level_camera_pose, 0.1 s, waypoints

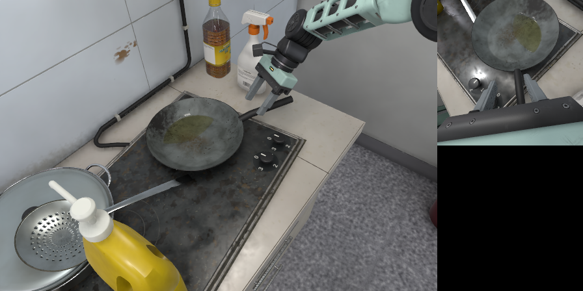R 76 586 632, -51 83 -22, -41 0 91, 57. Camera 686, -4 77 64, 100 5 0
R519646408449583478459500591057

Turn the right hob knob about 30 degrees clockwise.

R523645405462590481454499589060
